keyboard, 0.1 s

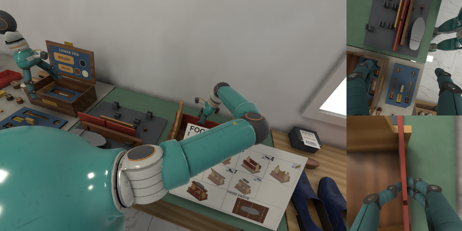R 214 628 692, -20 96 17, 30 -11 95, 1, tips 0 -11 144, 12 8 146, -12 7 146. L -470 440 621, 26 97 -2, -10 1 -99, 126, tips 0 75 145, 12 -74 147, -12 -74 147. Base. Camera 711, 7 66 75, 99 -11 0

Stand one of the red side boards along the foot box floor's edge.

R> x1 thumb 0 -18 10 index 0 16 8 middle 0 16 8
